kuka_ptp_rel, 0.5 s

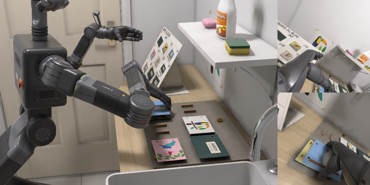R joints 68 42 -70 121 39 -96 91, 470 -146 825, -4 13 -99, 94 -34 -8, 96, tips 3 4 125, 21 121 115, 4 121 117, -13 121 113, -28 117 92. L joints 40 33 -8 129 59 -59 82, 483 100 1098, 17 -97 -18, -98 -15 -9, 96, tips 15 12 123, 21 -106 124, 4 -106 125, -13 -107 122, -28 -104 102. Torso joints 216. Base. Camera -217 -1505 1560, 38 83 -40, 90 -43 -3

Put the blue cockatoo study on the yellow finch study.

R: PTP_REL {A1 0.19, A2 -1.74, A3 -0.29, A4 -1.24, A5 -0.46, A6 -0.40, A7 0.20}
R: GRIP(86.6)
